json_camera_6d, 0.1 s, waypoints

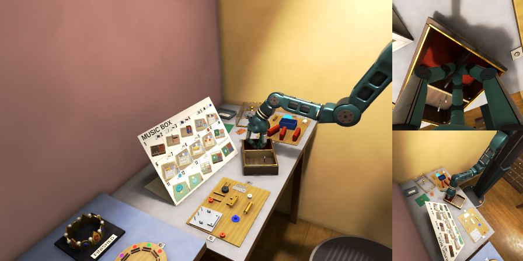R 288 71 1256, 10 84 53, 99 -5 -11, 1, tips 0 -12 152, 7 4 151, -6 3 151. Base. Camera 734, -10 -87 -48
{"arm": {"position": [0.288, 0.071, 1.256], "rotation": [0.070, -0.536, 0.841, 0.992, -0.048, -0.113], "gripper": 0.001, "thumb": [0.000, -0.012, 0.152], "index": [0.007, 0.004, 0.151], "middle": [-0.006, 0.003, 0.151]}, "base": [0.000, 0.000, 0.000]}

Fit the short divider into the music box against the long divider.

{"arm": {"position": [0.288, 0.073, 1.257], "rotation": [0.071, -0.534, 0.843, 0.992, -0.048, -0.114], "gripper": 0.009, "thumb": [0.000, -0.016, 0.152], "index": [0.011, 0.006, 0.151], "middle": [-0.009, 0.005, 0.151]}, "base": [0.000, 0.000, 0.000]}
